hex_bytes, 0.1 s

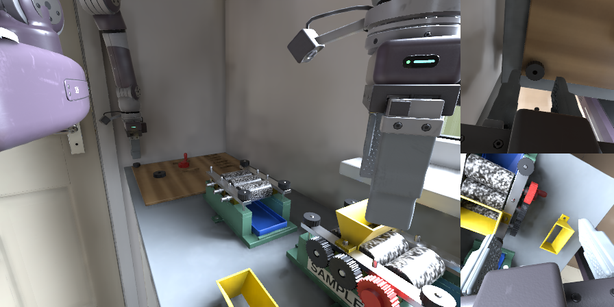R 146 93 205, 0 100 0, -44 0 -90, 94. L -351 243 816, 0 100 -1, 47 -1 -88, 39. Base. Camera 304, 0 28 96, 100 0 0

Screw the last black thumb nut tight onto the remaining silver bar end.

80080080080080080000080180183E80080080096B800800800
